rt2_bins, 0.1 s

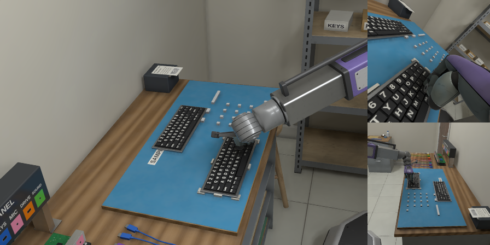R 629 30 44, 2 -22 -98, -16 -96 21, 0, tips 22 45 80, 18 50 119, 6 36 87, -8 31 78, -19 32 71. Base. Camera 735 1167 872, 5 -84 -54, -100 -1 -8

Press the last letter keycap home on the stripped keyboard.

0 129 138 127 128 128 128 255 128 128 128 128 128 128 128 128 128 128 128 128 128 128 128 128 128 128
